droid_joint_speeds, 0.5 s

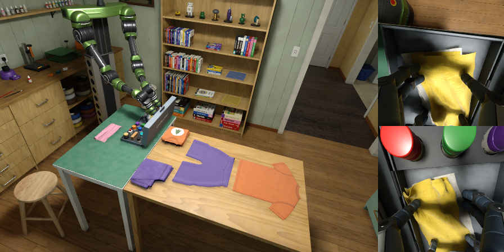R joints -6 34 53 12 -48 162, 724 -139 823, 0 0 -100, -94 -33 0, 78, tips 0 -48 144, 12 48 146, -12 47 146. L joints -28 35 49 -33 -60 -122, 667 -31 824, 0 0 -100, 94 33 0, 74, tips 0 48 145, 12 -47 146, -12 -39 146. Torso joints 658. Base. Camera 1856 -1167 1895, -48 66 -58, 78 62 6

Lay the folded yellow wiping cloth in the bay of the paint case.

[0.00, -0.06, 0.10, -0.01, -0.04, 0.01, 0.68, 0.000, 0.057, -0.002, 0.000, -0.046, 0.000, 0.000, -0.046, 0.000, -0.02, -0.04, 0.07, 0.00, -0.03, 0.00, 0.88, 0.000, -0.055, -0.009, 0.000, 0.060, -0.005, 0.000, 0.058, -0.007, 0.000, 0.000, 0.000, 0.000]
